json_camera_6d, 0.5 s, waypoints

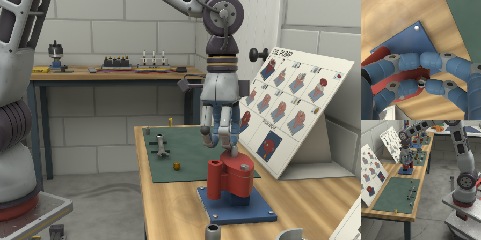R 81 55 737, 1 99 15, 35 -14 93, 0, tips 18 -7 131, 18 6 132, -18 12 131, -18 -12 132. Camera 343, 2 -96 -26
{"arm": {"position": [0.081, 0.055, 0.737], "rotation": [-0.937, -0.045, 0.346, 0.349, -0.139, 0.927], "gripper": 0.000, "thumb": [0.018, -0.007, 0.131], "index": [0.018, 0.006, 0.132], "middle": [-0.018, 0.012, 0.131], "ring": [-0.018, -0.012, 0.132]}}

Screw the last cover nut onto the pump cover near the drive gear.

{"arm": {"position": [0.090, 0.055, 0.747], "rotation": [-0.436, -0.129, 0.891, 0.900, -0.068, 0.430], "gripper": 0.000, "thumb": [0.018, -0.006, 0.129], "index": [0.018, 0.004, 0.128], "middle": [-0.018, 0.008, 0.129], "ring": [-0.018, -0.006, 0.129]}}
